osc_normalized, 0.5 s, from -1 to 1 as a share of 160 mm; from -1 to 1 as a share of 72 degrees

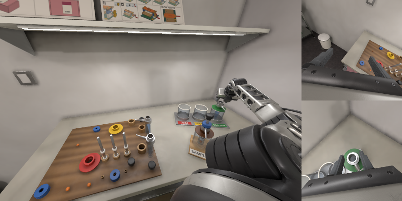R 149 -863 1032, 23 -60 -77, -94 -35 0, 46. L 450 247 1169, 82 -17 -54, -20 -98 1, 110. Base. Head -48 29. Camera 101 -67 1371, 59 -65 -48, -74 -67 0

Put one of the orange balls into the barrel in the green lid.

[0.039, 0.046, 0.187, 0.005, 0.005, 0.007, 0.39, 0.000, 0.000, 0.000, 0.000, 0.000, 0.000, -1.00, 0.000, 0.000, 0.000, 0.000, 0.000]
